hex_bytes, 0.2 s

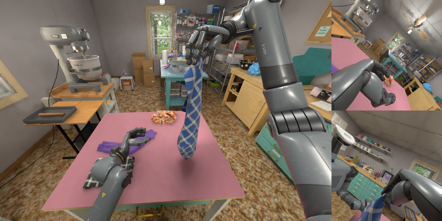R 92 68 370, -47 81 -35, -80 -56 -21, 0, tips 14 42 123, 24 50 125, 6 54 126, -13 47 121. L -105 422 395, 86 15 50, 50 -2 -86, 45, tips 17 -16 123, 26 -77 125, 6 -77 125, -15 -78 121. Base. Head 0 34. Camera 727, 0 57 82, 100 0 0

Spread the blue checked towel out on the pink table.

81B80980F81684B789FFF800800800800800800800800800800800800800800800800800800880800800800800800800800800800800800800800800800800800
